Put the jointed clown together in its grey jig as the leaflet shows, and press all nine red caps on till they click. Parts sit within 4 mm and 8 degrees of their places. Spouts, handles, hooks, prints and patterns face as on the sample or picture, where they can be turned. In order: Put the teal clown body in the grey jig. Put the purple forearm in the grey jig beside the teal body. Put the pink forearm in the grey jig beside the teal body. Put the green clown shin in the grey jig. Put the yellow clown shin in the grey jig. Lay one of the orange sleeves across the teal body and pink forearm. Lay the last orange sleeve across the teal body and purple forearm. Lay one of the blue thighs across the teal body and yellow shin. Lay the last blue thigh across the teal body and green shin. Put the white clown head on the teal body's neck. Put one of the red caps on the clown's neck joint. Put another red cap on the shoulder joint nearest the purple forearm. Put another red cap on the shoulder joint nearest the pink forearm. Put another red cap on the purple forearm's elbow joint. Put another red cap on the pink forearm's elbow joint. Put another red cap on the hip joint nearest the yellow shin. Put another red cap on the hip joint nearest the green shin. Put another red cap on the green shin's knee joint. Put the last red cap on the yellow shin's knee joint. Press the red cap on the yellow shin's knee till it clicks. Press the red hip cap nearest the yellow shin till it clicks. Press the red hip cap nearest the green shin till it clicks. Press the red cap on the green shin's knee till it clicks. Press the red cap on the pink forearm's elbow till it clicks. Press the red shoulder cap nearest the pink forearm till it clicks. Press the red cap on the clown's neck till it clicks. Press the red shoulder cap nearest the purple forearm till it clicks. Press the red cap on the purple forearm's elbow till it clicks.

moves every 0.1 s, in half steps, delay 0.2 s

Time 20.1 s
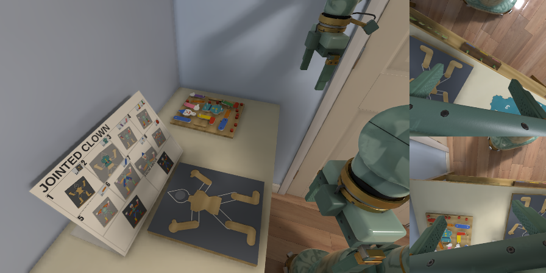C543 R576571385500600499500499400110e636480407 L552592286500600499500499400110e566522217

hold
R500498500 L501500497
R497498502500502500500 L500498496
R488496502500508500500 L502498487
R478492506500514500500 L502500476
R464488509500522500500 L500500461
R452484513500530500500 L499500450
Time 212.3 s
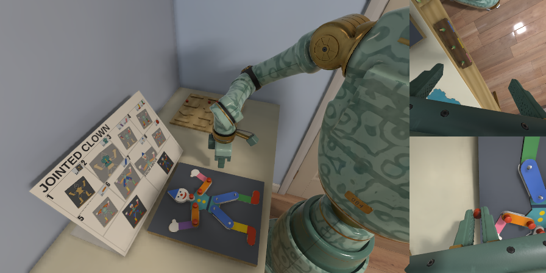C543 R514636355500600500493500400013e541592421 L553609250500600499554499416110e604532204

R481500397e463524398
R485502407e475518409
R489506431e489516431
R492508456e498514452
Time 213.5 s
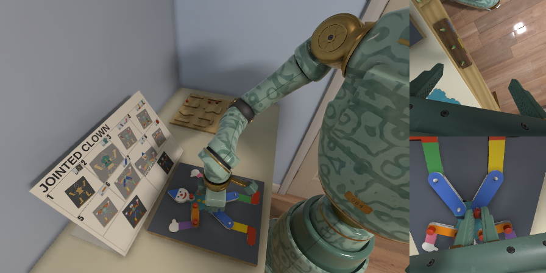C543 R508640321500600500493500400013e531602388 L553609250500600500554500416110e605532204

hold
R500502502
R500504502
R500506500
R500508500
R502510500
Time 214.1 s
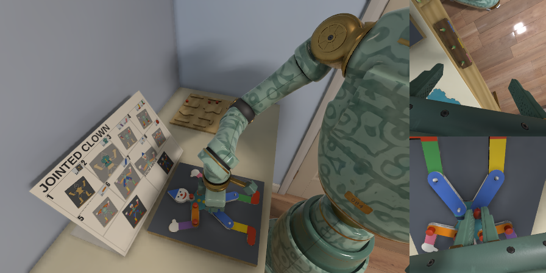C543 R508640321500600500494500400013e531602388 L553609250500600500554500416110e605532204

R502508500
R500506500
hold
hold
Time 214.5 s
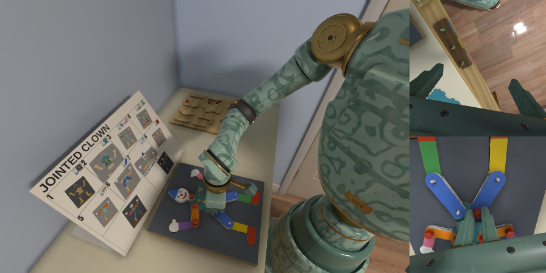C543 R508642321500600500494500400013e532603388 L553609250500600500554500416110e605532204

R500502502500500500510
R500502502500500500506
R500500500
hold
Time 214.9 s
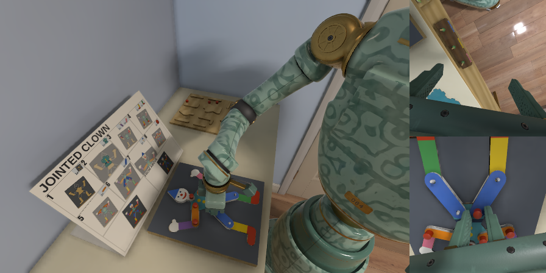C543 R508643321500600500494500400023e532603388 L553609250500600500554500416110e605532204

R500496500
R500490500
R500482500
R502476502
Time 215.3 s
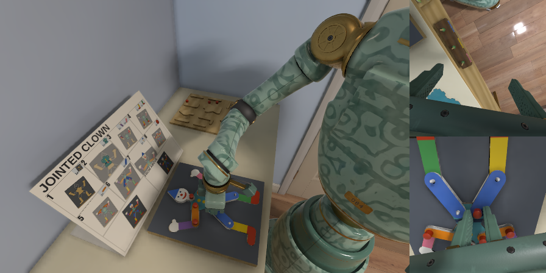C543 R508642321500600500494500400019e532603388 L553609250500600500554500416110e605532204

R499472510
R497470520500496500500
R492474542500492500504e494482536
R487480567500490500500e505482556
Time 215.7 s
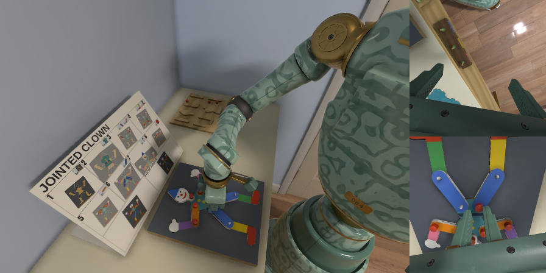C543 R507637323500600500494500400019e529600389 L553609250500600500554500416110e605532204

R484488587500488500500e516482575
R481494601502484500500e526480583
R481498605502484500500e534480582
R479500607500484500500e540478580
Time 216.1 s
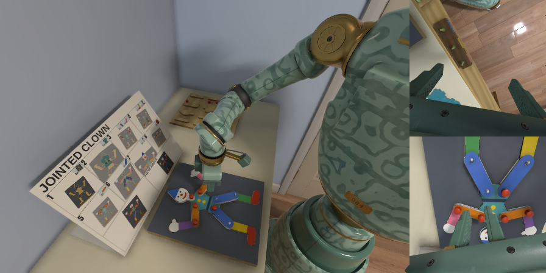C543 R504633338500600499502499400023e530597401 L553609250500600500554500416110e605532204

R479500607500484500500e542476572
R479500607502482500500e545476564
R479500607502482500500e545480554
R479500607502484500500e548486546
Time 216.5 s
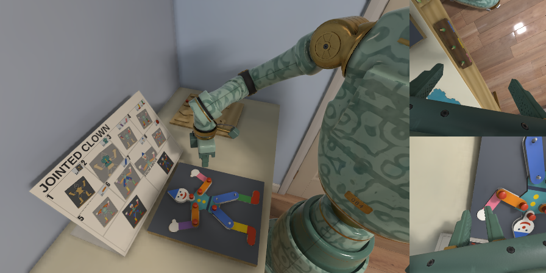C543 R500633361500600499514499401023e538592418 L553609250500600500554500416110e605532204

R478500609502484500500e548492536
R478500609502484500500e545498524
R479500607502484500500e539502516
R479500607502484500500e533504512
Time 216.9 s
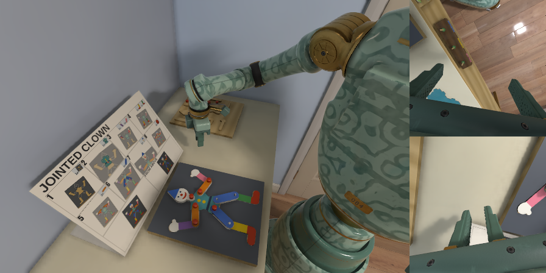C543 R495633384500600499527499404023e549589429 L553609250500600500554500416110e605532204

R479500607502484500500e526504507
R481502607502484500500e518504503
R480502609502484500500e510504499
R481502607502484500500e500504498
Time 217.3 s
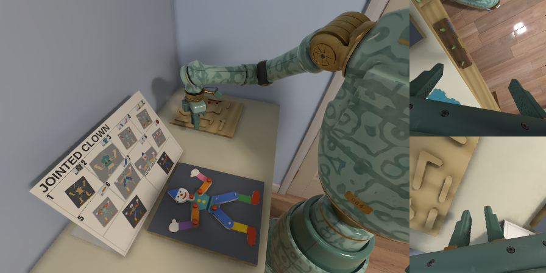C543 R490633407500600500538500408023e556589432 L553609250500600500554500416110e605532204

R479502607500484500500e490500497
R478502609500484498500e482496497
R479500607502484500500e474490497
R481502607502484500500e470486498
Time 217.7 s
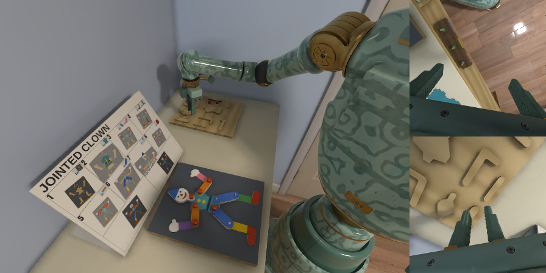C543 R485633430500600499549499413023e557589432 L553609250500600500554500416110e605532204

R479504605502484500500
R479510603502484500500
R481516593502486500500
R486524575502490500500
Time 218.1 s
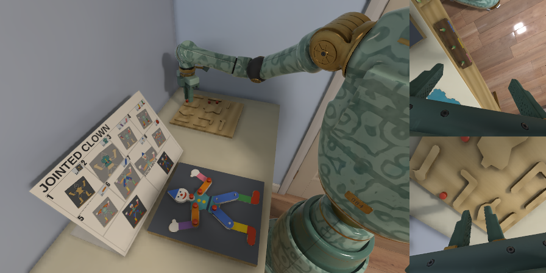C543 R480634453500600499560499420023e550586432 L553609250500600500554500416110e605532204

R491528554502492500500
R494528530
R497526514
R500520504502500500500
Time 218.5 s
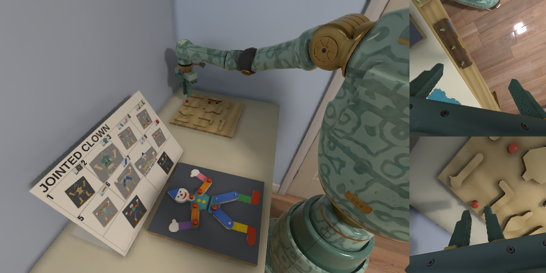C543 R478638467500600499566499425023e540578432 L553609250500600500554500416110e605532204

R502512500
R502506498
hold
hold
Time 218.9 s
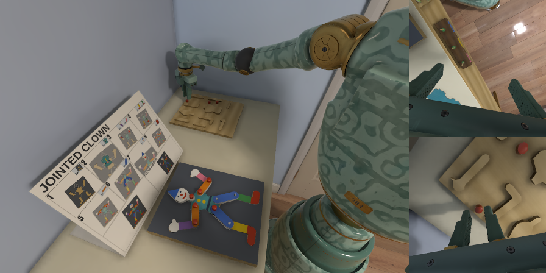C543 R477642468500600500566500425023e538577431 L553609250500600500554500416110e605532204

hold
R500506500
R500512498
R500518498
R500518498
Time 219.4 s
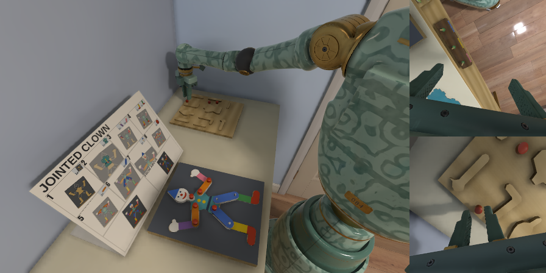C543 R478643468500600500566500425023e538577431 L553609250500600500554500416110e605532204

R500514500
R500510500
R500506500
hold
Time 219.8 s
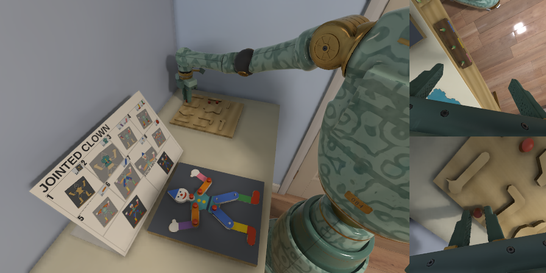C543 R477646468500600500566499425023e537578429 L553609250500600500554499416110e605532204

hold
R502498500500500500477
hold
hold
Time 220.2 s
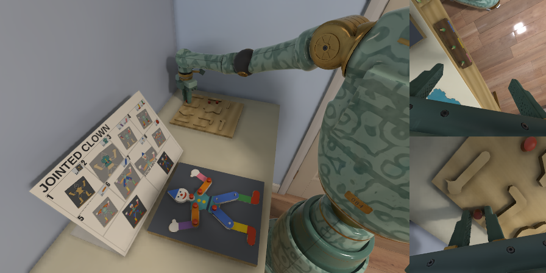C543 R477647468500600500566500425023e537578429 L553609250500600500554499416110e605532204

R500500500
hold
hold
R500492500
R500484500
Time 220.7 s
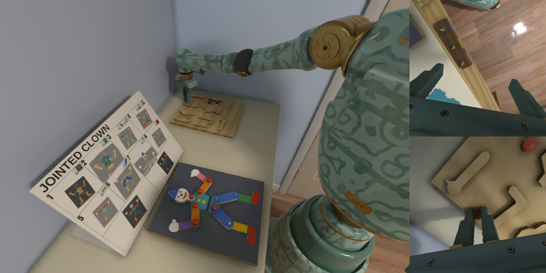C543 R477647468500600500566500425013e537578429 L553609250500600500554500416110e605532204

R502474500
R502468496
R503464486
R506466470
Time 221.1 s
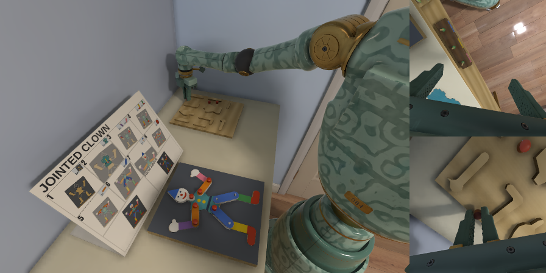C543 R477643468500600500566500425013e538578430 L553609250500600500554499416110e605532204

R515472445
R522480423
R525490407
R525498397
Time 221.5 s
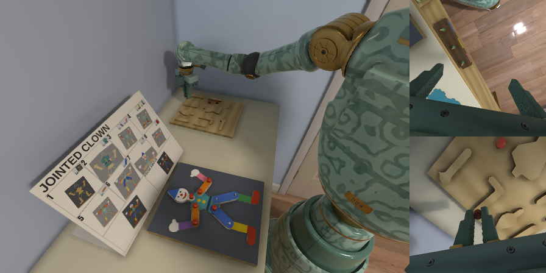C543 R479637459500600501566501425013e545582432 L553609250500600500554499416110e605532204

R526502391
R526502391
R526502391e526520491
R526502391e518516491
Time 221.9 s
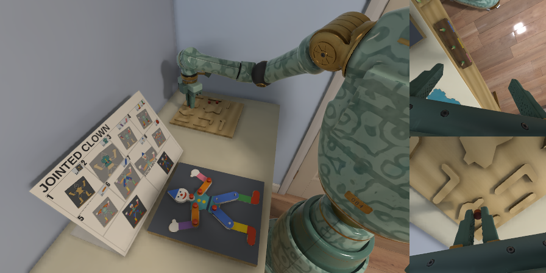C543 R484636438500600501566501425013e555590431 L553609250500600500554499416110e604532204

R525502391e512510495
R525502393e504504498
R525502391e496504496
R525500391e488502495
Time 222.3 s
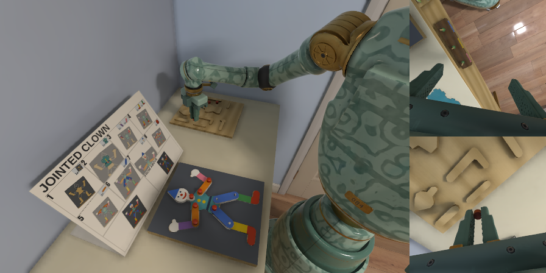C543 R490636415500600501566501425013e559593430 L553609250500600500554499416110e604532204

R525500393e480500493
R525500393e473500489
R525500393e467502482
R525500393e461504476
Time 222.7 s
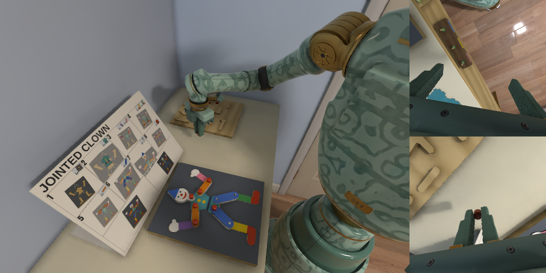C543 R495636393500600501566501425013e557593429 L553609250500600500554499416110e604532204

R525500393e455508470
R526502391e452512460
R525502393e452516452
R525500393e453518442
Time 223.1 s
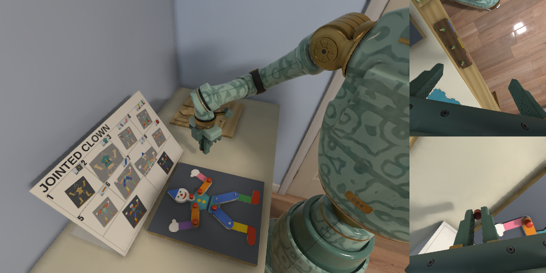C543 R501636370500600501566501425013e549594424 L553609250500600500554499416110e604532204

R526500391e455520432
R523498393e458520424
R521502401e466520422
R520504413e469512434
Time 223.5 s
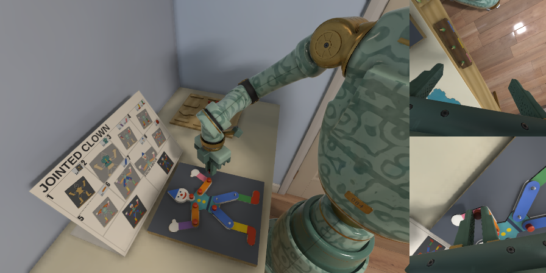C543 R506636347500600500566500425013e539597412 L553609250500600500554499416110e604532204

R515506435e472502455
R510508458e485502471
R505512480
R502510494500500500500
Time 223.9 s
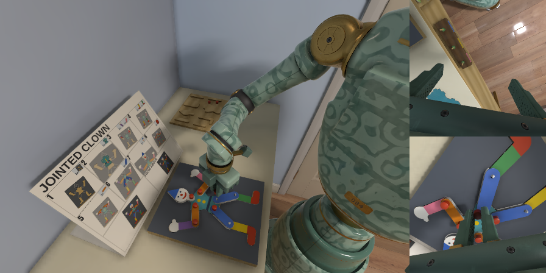C543 R510637331500600500566500425013e532600398 L553609250500600500554499416110e604532204

R502508500
R502506500
hold
hold
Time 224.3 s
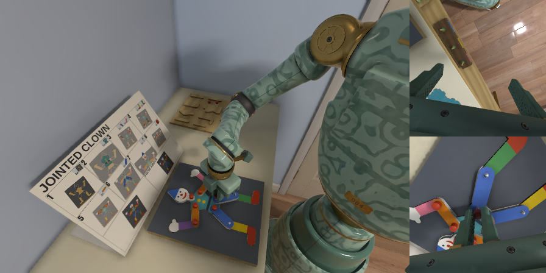C543 R510639329500600500566500425013e533601396 L553609250500600500554500416110e605532204

hold
R500500502
R500502502
R500504500
R500506500
R500508500
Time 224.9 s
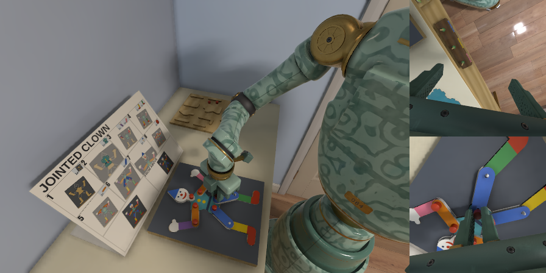C543 R510640329500600500566500425013e533601396 L553609250500600500554500416110e605532204

R502508500
R502506500
R500506500
hold
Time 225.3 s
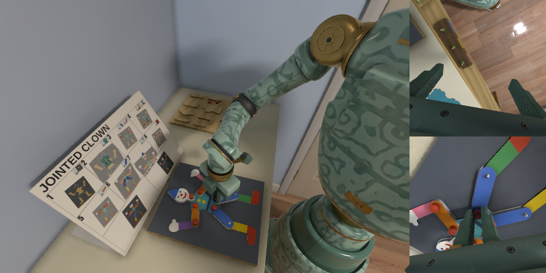C543 R510641329500600500566500425013e534602396 L553609250500600500554500416110e605532204

hold
R500500500500500500510
R500500500500500500506
hold
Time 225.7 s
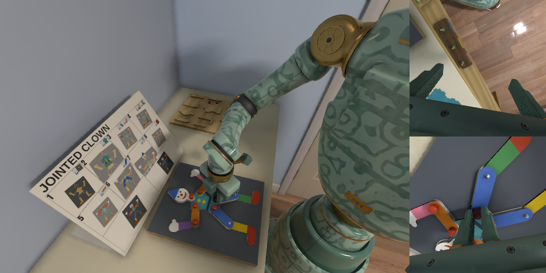C543 R510642329500600500566500425013e534602396 L553609250500600500554500416110e605532204

hold
hold
R502494502
R502488502
R500480500
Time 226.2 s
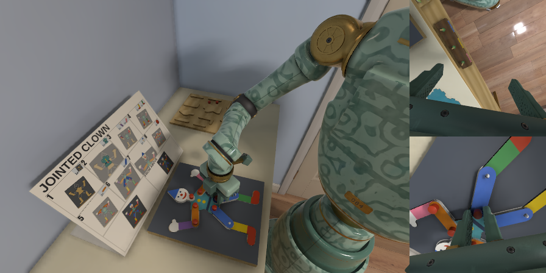C543 R510642329500600500566500425019e534603396 L553609250500600500554500416110e605532204

R500474502
R499470514500496500500
R500472530500490500504e494482530
R499476556500482500500e509482551
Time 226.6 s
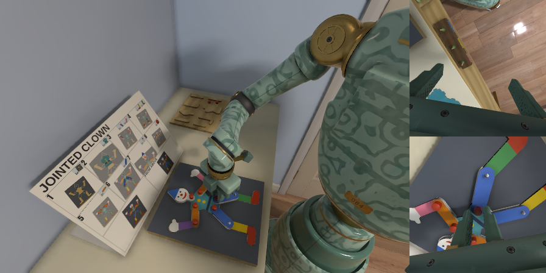C543 R510639329500600500566500425019e532600397 L553609250500600500554500416110e605532204

R498484578500474500500e522480571
R497492594500468500500e536476582
R499498604500464498500e548474587
R499498608502464500500e556472583
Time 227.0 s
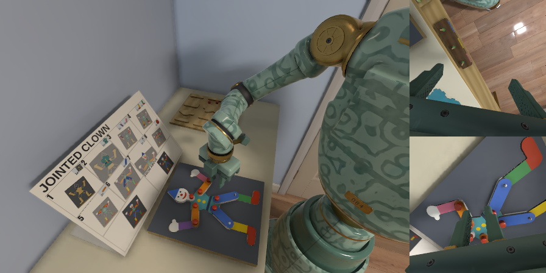C543 R510634341500600500575500434023e533596407 L553609250500600500554500416110e605532204

R497500608502464500500e562474575
R497500608502464500500e571480564
R497500608502464500500e575486552
R497500608502464500500e578494538
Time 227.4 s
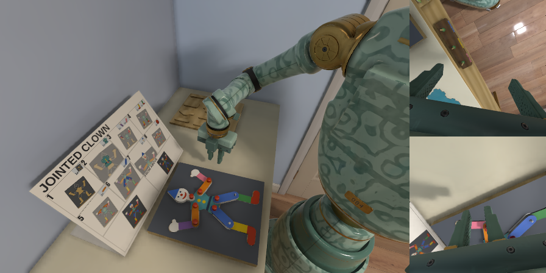C543 R509633363500600499590500456023e545591425 L553609250500600500554500416110e605532204

R497500608502464500500e577502526
R498502610502464500500e573506516
R498502612502464500500e566508507
R496502610502466500500e556510499
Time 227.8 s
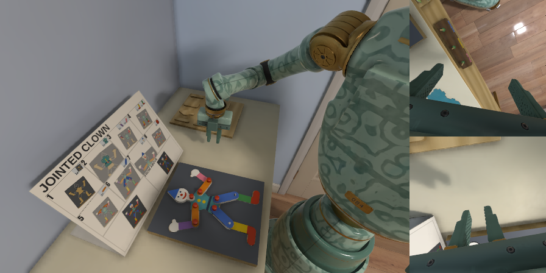C543 R508633386500600499598500481023e562589433 L553609250500600500554500416110e605532204

R496502610502466500500e544510494
R499502608502464500500e534510494
R499502608502464500500e524510493
R498502610502466498500e512512491
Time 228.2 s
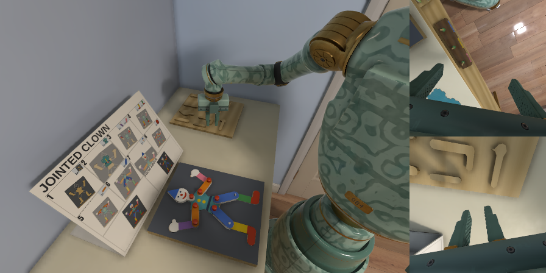C543 R507633409500600500600500508023e574591434 L553609250500600500554500416110e605532204

R499502608500466500500
R498502610500464500500
R499502608502464500500
R497506606502466500500e474506493
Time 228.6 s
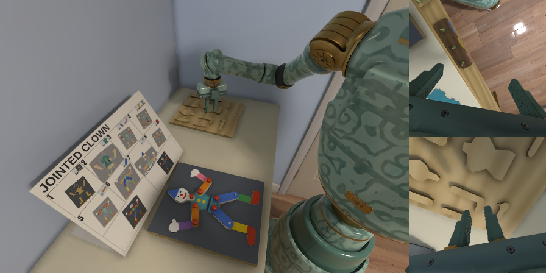C543 R507633433500600499594500534023e577593433 L553609250500600500554500416110e605532204

R497514602502468500500e468508490
R500522586502472500500e470506493
R501528566502478500500
R500530540502486500500
